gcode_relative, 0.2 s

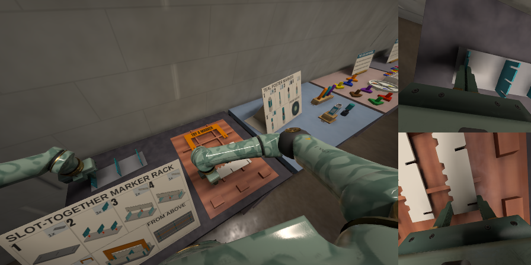R 382 -158 18, 5 -26 -97, -98 -22 1, 54. L 520 386 42, 21 6 -98, 30 -95 0, 2. Base. Camera 122 -22 629, 67 -18 -72, -26 -97 0

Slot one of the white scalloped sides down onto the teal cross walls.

T1 G91 G1 X0.6 Y-0.1 Z0.3 A0.0 B0.0 C0.0 S44.8
T2 G91 G1 X0.0 Y0.0 Z0.0 A0.0 B0.0 C0.0 S0.0
